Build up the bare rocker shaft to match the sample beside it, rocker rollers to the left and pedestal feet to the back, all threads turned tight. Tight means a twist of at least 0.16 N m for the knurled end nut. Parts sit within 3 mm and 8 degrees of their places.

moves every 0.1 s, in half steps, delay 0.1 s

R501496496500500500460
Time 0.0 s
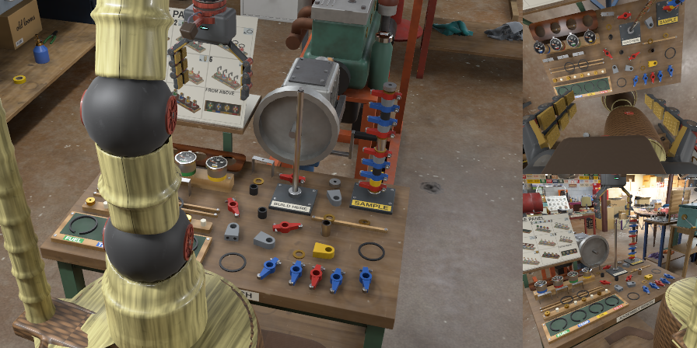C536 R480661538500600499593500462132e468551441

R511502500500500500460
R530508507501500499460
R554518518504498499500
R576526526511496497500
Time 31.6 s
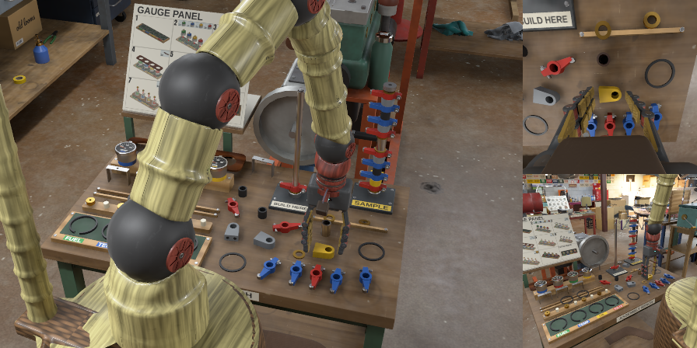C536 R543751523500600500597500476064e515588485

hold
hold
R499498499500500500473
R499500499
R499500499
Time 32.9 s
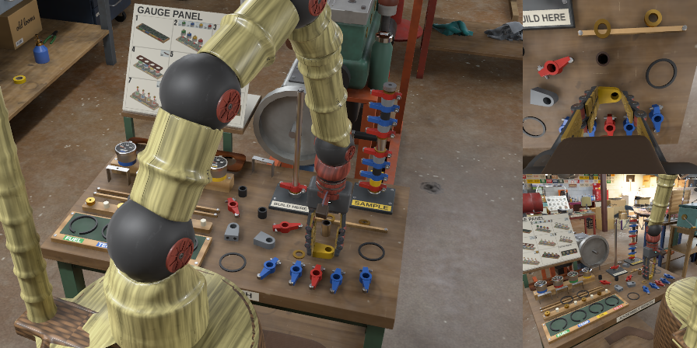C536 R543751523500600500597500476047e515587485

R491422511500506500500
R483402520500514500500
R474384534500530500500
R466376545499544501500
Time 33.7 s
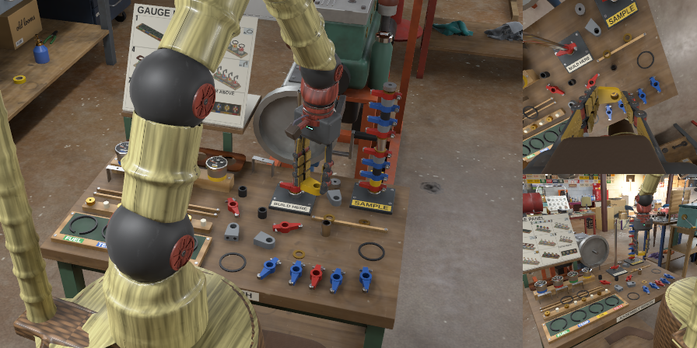C536 R533707537501600500568500426047e495565471

R478374552501582501500
R480378556500582503500
R482382565500578503500
R484390575501574501500
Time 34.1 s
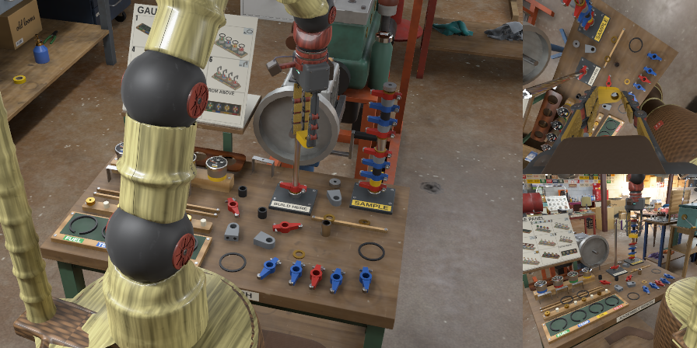C536 R529683549500600500517500401047e488560467

R489406589500564500500
R491426599500550500500
R498456598501532501500
R502482588501518501500
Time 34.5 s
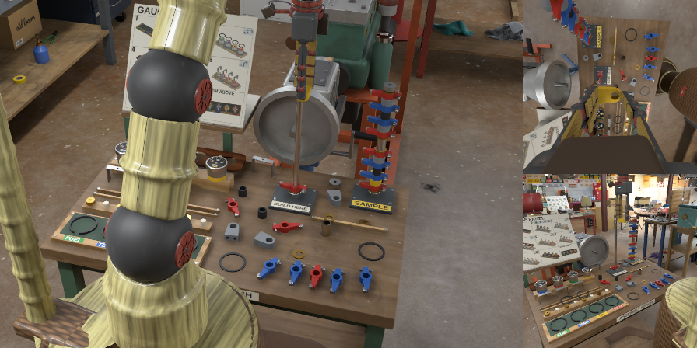C536 R527667568500600499480499402047e489564476

R505498565
R504502544503504500500
R501502518
R500498503
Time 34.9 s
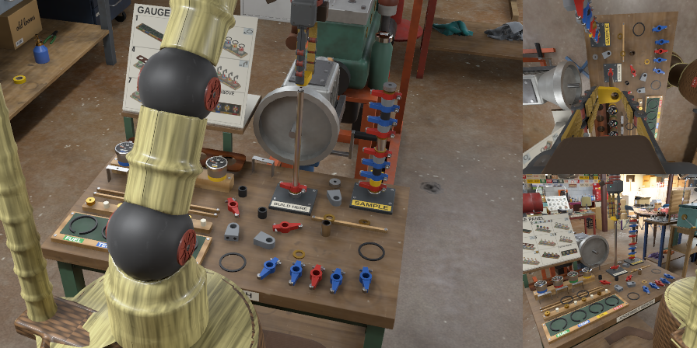C536 R528668579500600500476500403047e491569484

hold
hold
hold
hold
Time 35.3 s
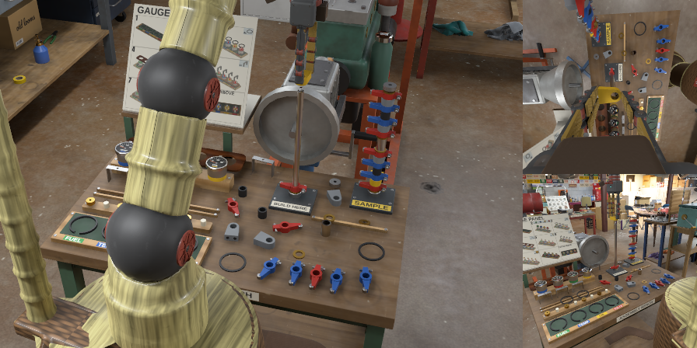C536 R528668579500600500476500403047e491569484

R503498497
hold
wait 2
R501504499
R501512499
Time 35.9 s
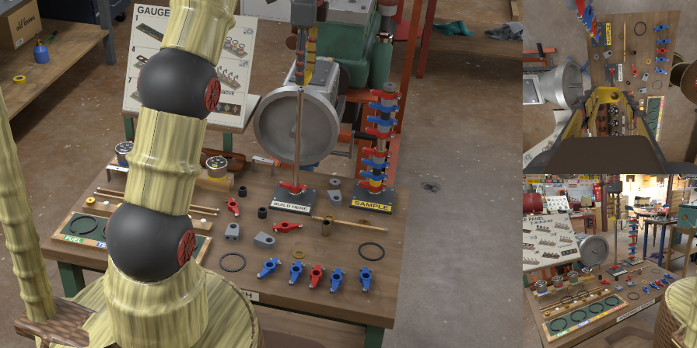C536 R528668579500600500476500403047e491570484

R500518497
R500516497
R500516497
R500520497
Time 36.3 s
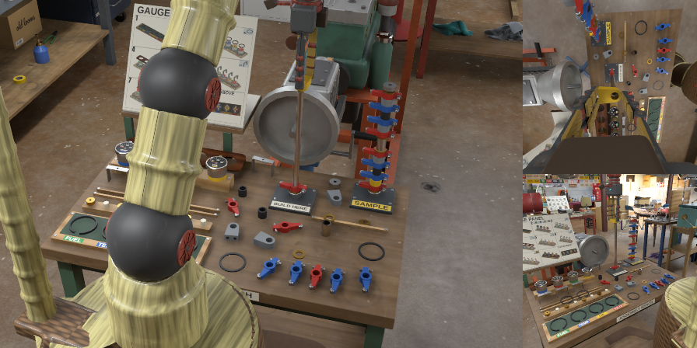C536 R528672579500600500476500403047e491571485

R501536496500500497500
R501552496499500496500
R500560497496500484500
R497558497495498472500
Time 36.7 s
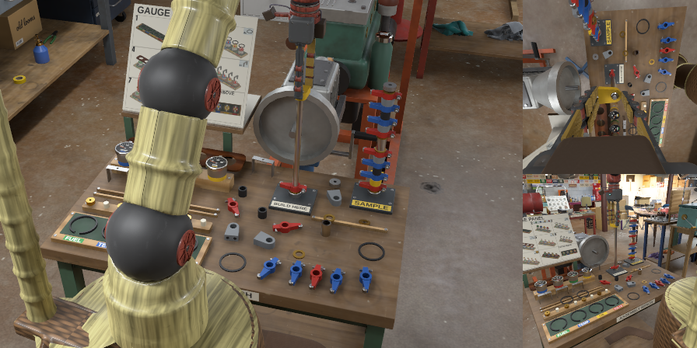C536 R528681579502600499476500403047e491573488

R494556497492498463500
R494554497493500465500
R497556497492502466500
R497560497492500469500
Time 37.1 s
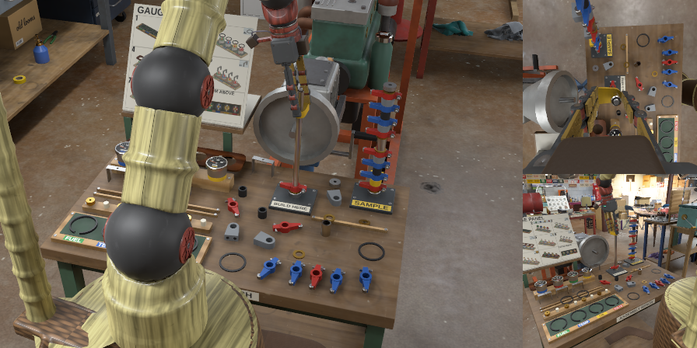C536 R527693580528596494476500403047e484577494

R497576497493500476500
R499592496497500483500
R500604497
R501606496
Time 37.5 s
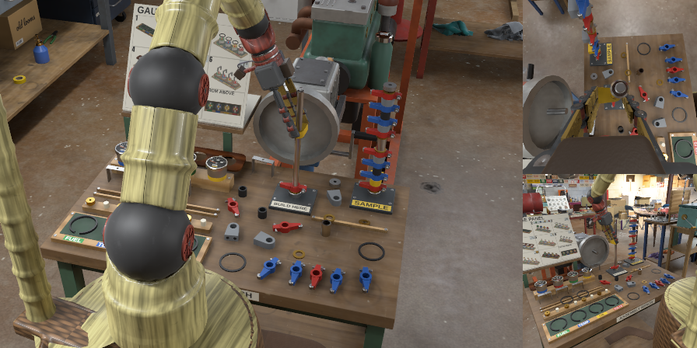C536 R526710580543590490476500403047e481587503

R501604496
R501598496
R501584496
R500570497
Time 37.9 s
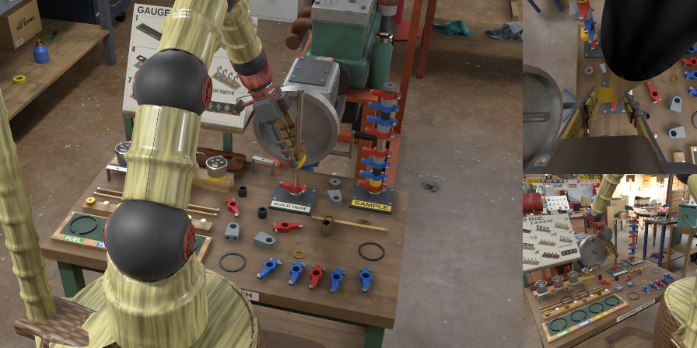C536 R526732580543590490476500403047e483599511

R500550497
R500532497
R500514497
hold
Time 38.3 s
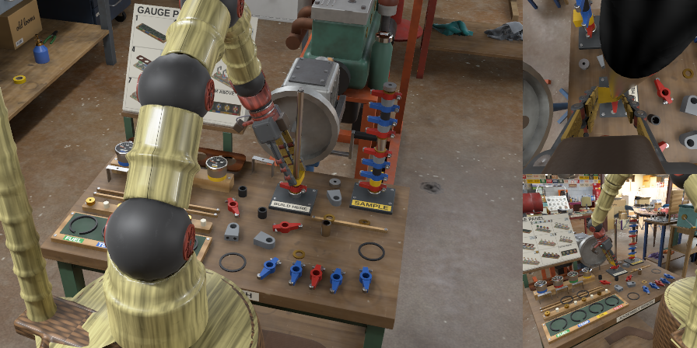C536 R526742580543590490476500403047e483604514

hold
R501498496500500500516
hold
hold
hold
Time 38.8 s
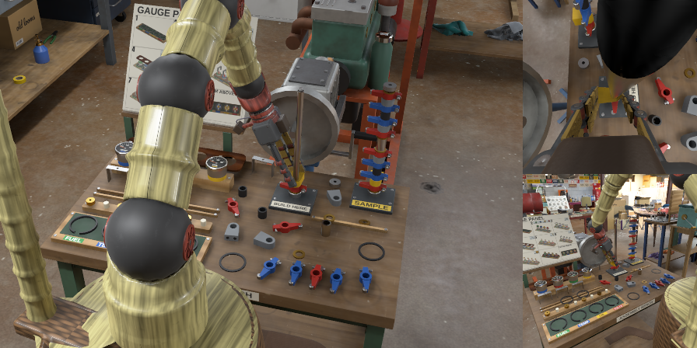C536 R526742580543590490477500403047e483604514

hold
R501496499
hold
hold
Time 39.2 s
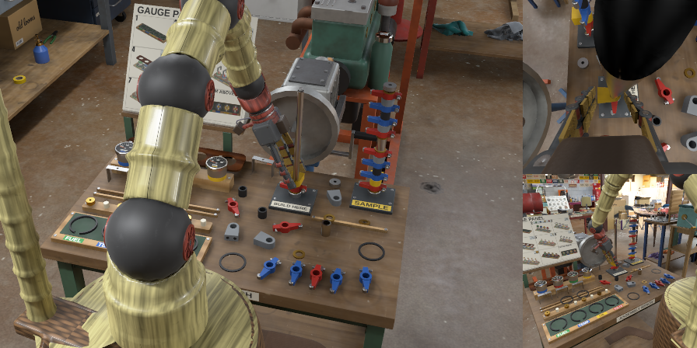C536 R526743580543590490477500403063e483604514

R493488499
R480476503
R467464498
R459460487
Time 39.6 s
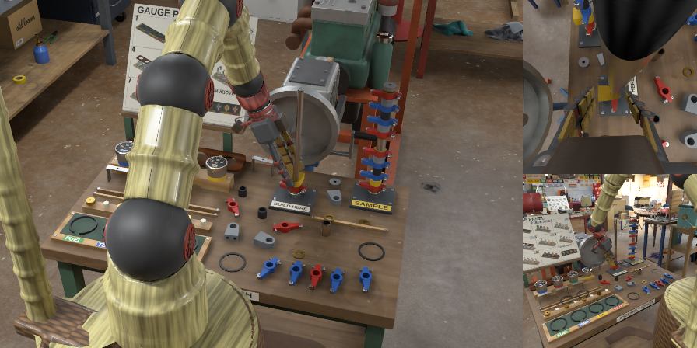C536 R523740580543590490477501403063e481601513

R455462460500494503500
R458466426500484508500
R464476395501468516500
R470482381500448525500
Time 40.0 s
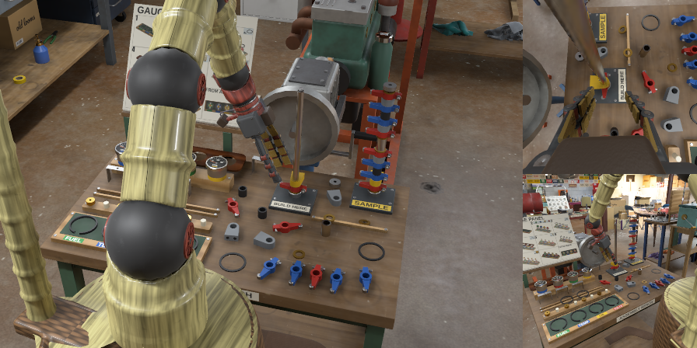C536 R514733570541591494484500401063e477588502

R477490385498436530500
R485494402495438527500
R491498416493442524500
R494500422490444524500
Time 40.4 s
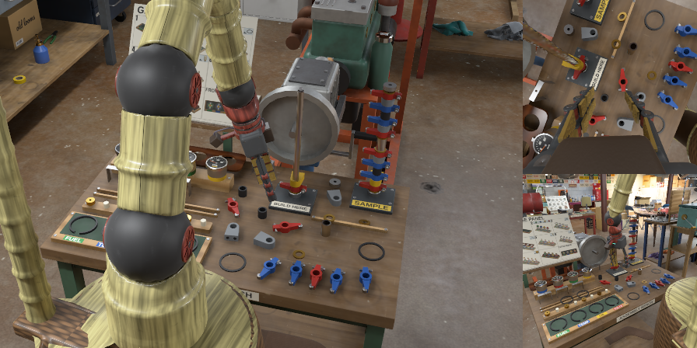C536 R509731548523597507527500404063e482575487

R499498422490446521500
R504496421488446520500
R505500414487444515500
R508514400487442513500
